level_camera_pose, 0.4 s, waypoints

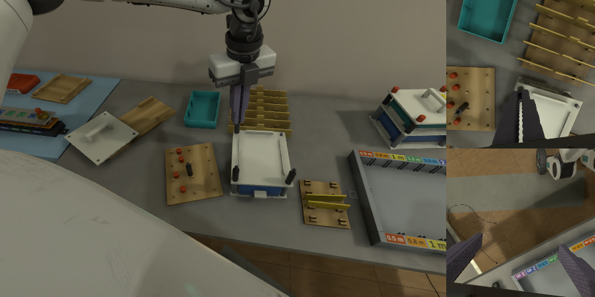R 497 277 -51, 0 100 0, -69 0 72, 128. L 38 367 394, 0 100 0, 93 0 37, 6. Base. Head 29 52. Camera 495, 0 78 62, 100 0 0
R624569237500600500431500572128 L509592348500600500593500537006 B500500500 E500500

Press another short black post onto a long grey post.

L509595348500600500593500537000
